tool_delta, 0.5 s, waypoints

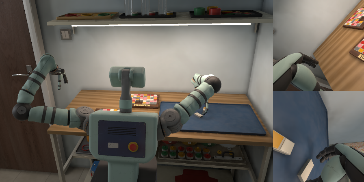R 374 763 1344, -39 88 -26, 56 0 -83, 56, tips 13 5 104, 18 73 105, 3 73 105. L -459 551 1331, 0 100 0, -15 0 -99, 81, tips 13 10 103, 18 -89 104, 3 -90 105. Base. Camera 1643, -1 41 91, 100 3 0

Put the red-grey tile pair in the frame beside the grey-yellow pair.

R509499519500500500499t500502500i500498500m500499500 L501499500500500500500 B500500500
